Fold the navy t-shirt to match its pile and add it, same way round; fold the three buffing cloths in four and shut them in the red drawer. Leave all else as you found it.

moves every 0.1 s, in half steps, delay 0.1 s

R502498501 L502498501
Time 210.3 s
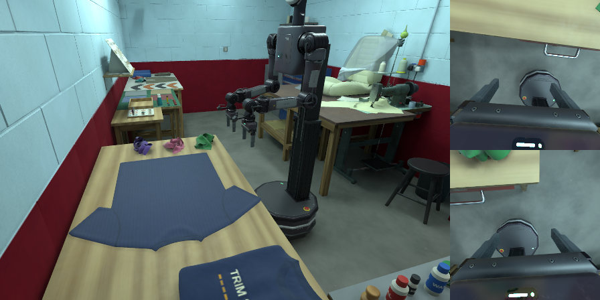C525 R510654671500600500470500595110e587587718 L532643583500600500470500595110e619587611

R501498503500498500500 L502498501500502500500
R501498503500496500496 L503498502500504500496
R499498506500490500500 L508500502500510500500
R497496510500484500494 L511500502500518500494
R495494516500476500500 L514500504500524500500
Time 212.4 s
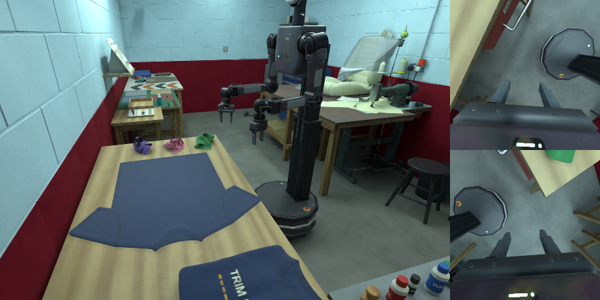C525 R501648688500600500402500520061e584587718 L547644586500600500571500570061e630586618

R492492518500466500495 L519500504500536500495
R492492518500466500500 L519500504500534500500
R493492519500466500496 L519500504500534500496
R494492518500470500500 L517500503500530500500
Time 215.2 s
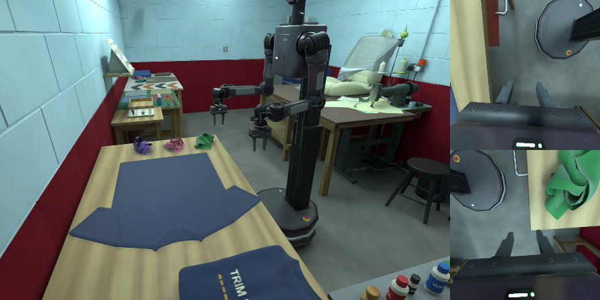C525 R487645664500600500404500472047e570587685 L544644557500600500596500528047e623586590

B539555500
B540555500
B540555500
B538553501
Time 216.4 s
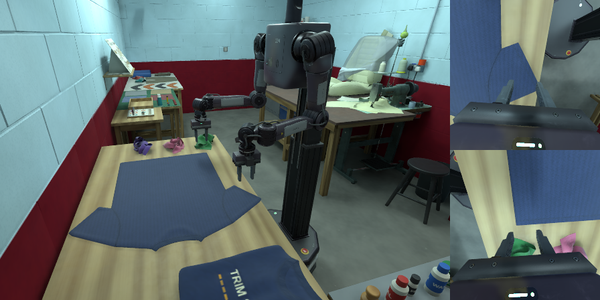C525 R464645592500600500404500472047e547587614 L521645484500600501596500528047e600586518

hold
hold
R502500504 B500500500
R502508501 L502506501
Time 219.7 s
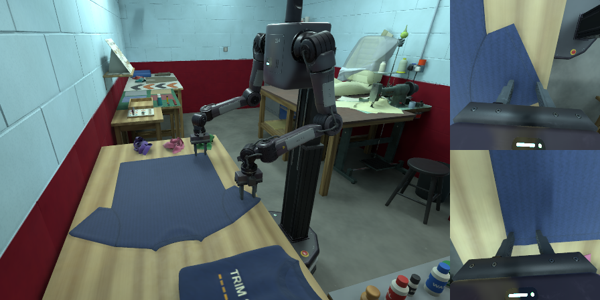C525 R462665588500600500404500472046e539586622 L524665480500600500596500528046e605584498

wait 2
R503504502500500500494 L503506502500500500493
hold
R503502502
L504504500500500500504
hold
R502504501 L502506501
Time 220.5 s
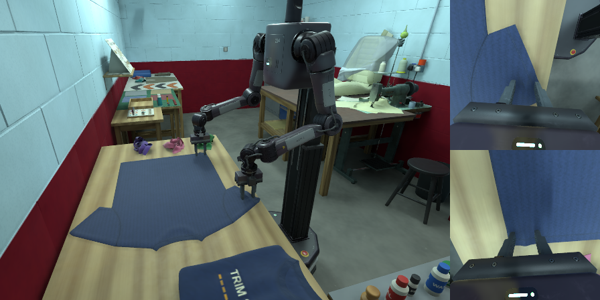C525 R462665588500600500404500472040e540586622 L524665480500600500596500528039e605584498

R502504501500500500494 L503506499500500500494
hold
hold
hold
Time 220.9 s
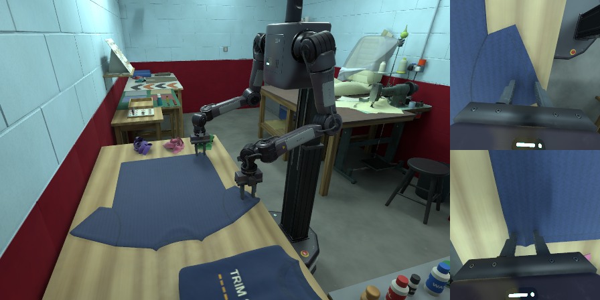C525 R462665588499600500404499472034e539585622 L524665480500600500596500528040e605584498

hold
hold
R503502502501500498494 L503504502500500500494
hold
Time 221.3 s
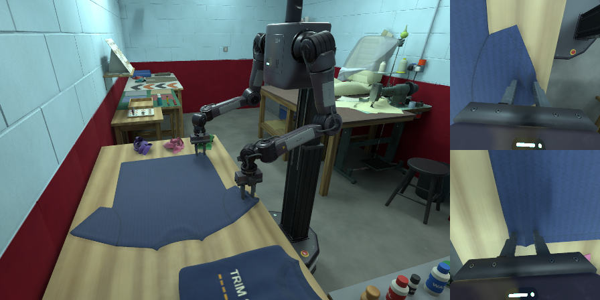C525 R462665588500600500404499472034e539585622 L524665480500600500596500528029e605584498

R504504500
L504506500
R503504502
hold
R503504502500500500494 L503506502500500500494
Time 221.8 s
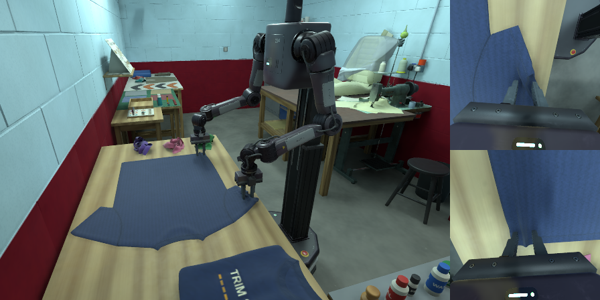C525 R462665588500600500404500472028e539585622 L524665480500600500596500528028e605584498

hold
hold
R503506502
hold
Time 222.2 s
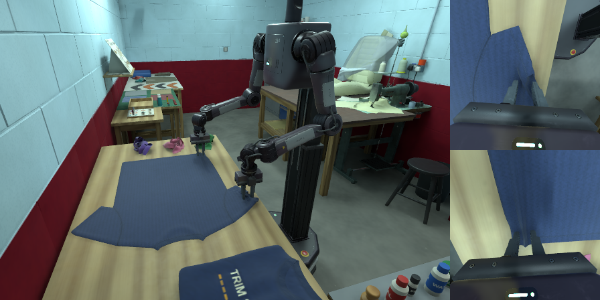C525 R462665588499600500404499472022e539585622 L524665480500600500596500528028e605584498

L504504500
R503504502501500498494 L504506500500500500494
hold
R503506502
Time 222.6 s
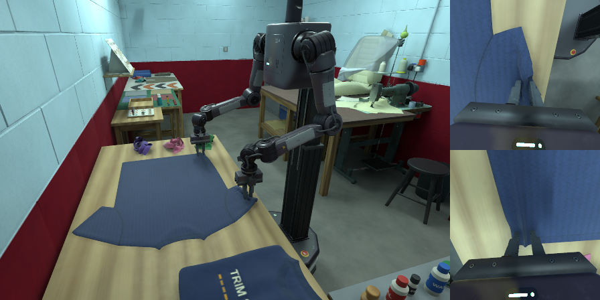C525 R462665588500600500404500472022e539585622 L524665480500600500596500528017e605584498

hold
hold
hold
R503504502500500500494 L503504502500500500494
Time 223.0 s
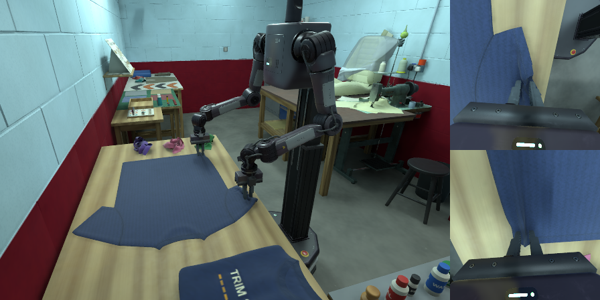C525 R462665588500600500404500472017e539585622 L524665480500600500596500528017e605584498

hold
L502506501
hold
hold
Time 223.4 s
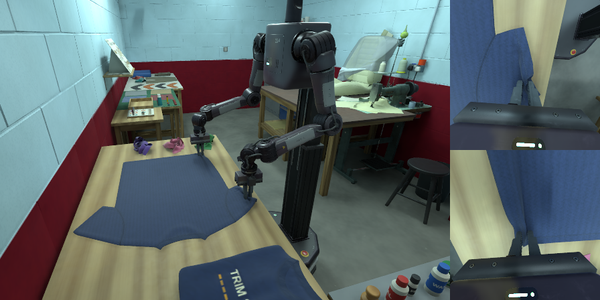C525 R462665588499600500404499472011e539585622 L524665480500600500596500528011e605584498

hold
R503506502501500498496 L504506500500500500496
hold
hold
R505504503
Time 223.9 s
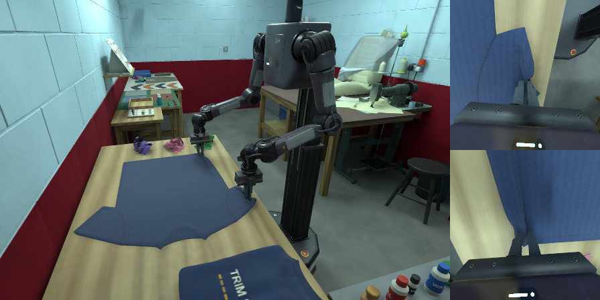C525 R462665588500600500404500472011e539585622 L524665480499600500596501528005e605584497

hold
hold
R503506502500500500500 L504504500498500499495
hold
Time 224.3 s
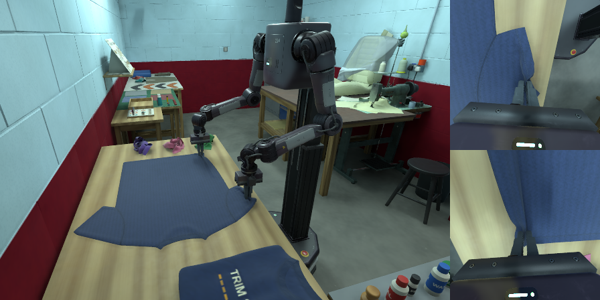C525 R462665588500600500404500472006e539585622 L524665480499600500596501528005e605584498

R503504502 L504506500
hold
L503506502
hold
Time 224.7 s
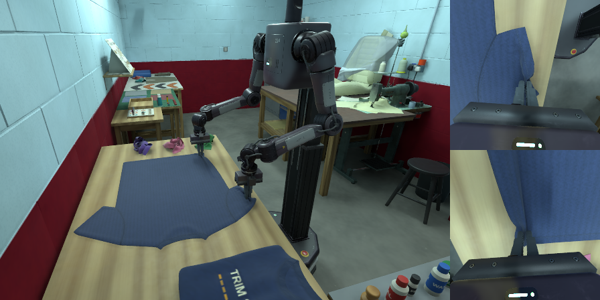C525 R462665588500600500404500472006e539585622 L524665480500600499596501528003e605584497

hold
hold
R503506502
hold
hold
hold
hold
hold
R503504502
hold
L503504502
R503506502
L503506502
hold
hold
R503504502
hold
R503506502
hold
hold
hold
hold
R503504502
hold
hold
R503506502
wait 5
R503504502
hold
R503506502
hold
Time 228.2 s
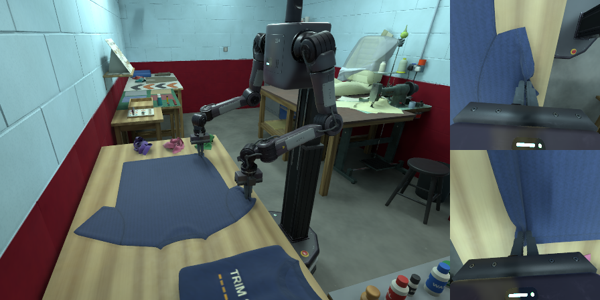C525 R462665588500600500404500472006e539585622 L524665480500600499596500528003e605584497

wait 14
R503504502
hold
hold
R502500501
R503502502
hold
hold
hold
hold
hold
hold
hold
hold
hold
hold
hold
hold
R502504501500500500507
hold
R503502502
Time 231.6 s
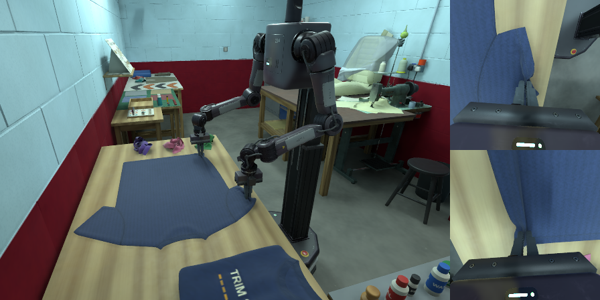C525 R462665588500600500404500472006e539585622 L524665480500600499596500528003e605584497

hold
R502504501500500500493
R502504501500500500493
R502502501500500500493
R502504501
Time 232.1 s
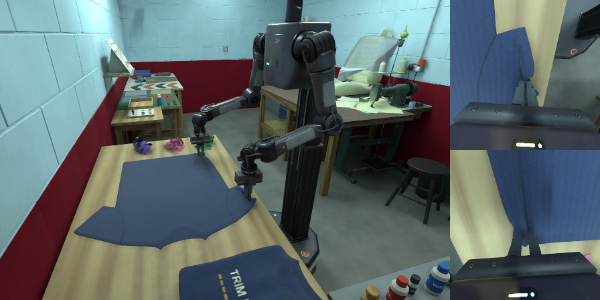C525 R463665588499600500404499472013e539585622 L524665480500600499596501528003e605584497

hold
hold
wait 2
R504504500501500498490
hold
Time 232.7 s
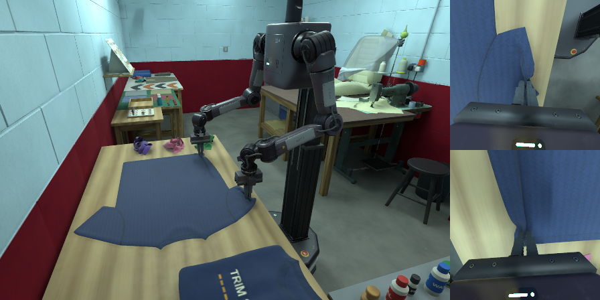C525 R462665588500600500404499472004e539585622 L524665480500600499596501528003e605584497

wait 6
R506502501 L506502501
R508500502 L510500503503500499500
R514494504 L514496504
R519488507 L520490505
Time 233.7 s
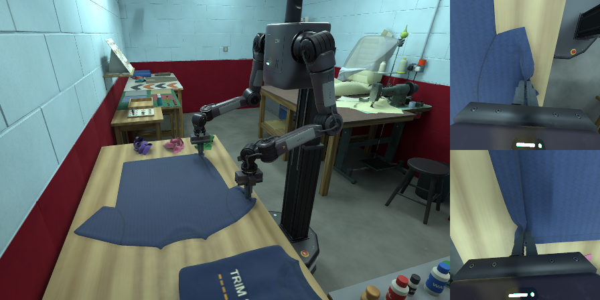C525 R463665588500600500404500472004e540586622 L524665480500600500596500528003e606584498

R523490509 L525490508
R530496508 L531496511
R532498509 L532498509
R532498509 L533498508
